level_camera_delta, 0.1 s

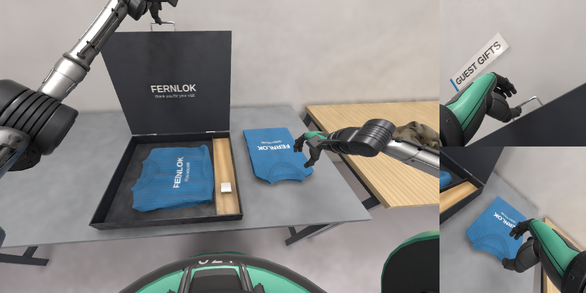R 294 407 325, 0 100 1, -6 -1 100, 54, tips 15 12 124, 24 81 125, 6 81 125, -10 40 66, -22 39 59. L -218 65 698, -5 65 76, 5 76 -64, 31, tips 15 -24 125, 21 -70 125, 4 -70 125, -13 -71 122, -28 -72 109. Base. Camera 612, 0 74 68, 100 0 0

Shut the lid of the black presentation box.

R500500500500500500499t500500500i500499500m500500500r500500500l500500500 L500505506500500500499t500500500i500501500m500499500r500500500l500500500 B500500500
